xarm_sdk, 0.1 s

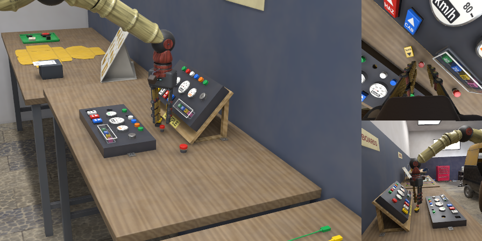R 777 -189 918, 0 0 -100, 43 -90 0, 31. Camera -248 -1361 1545, 64 67 -38, 73 -68 2
arm.set_servo_cartesian([777.1, -189.5, 918.3, -179.8, -0.2, 25.2])
arm.set_gripper_position(202)

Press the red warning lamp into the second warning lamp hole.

arm.set_servo_cartesian([777.9, -189.5, 918.0, -179.8, -0.2, 25.2])
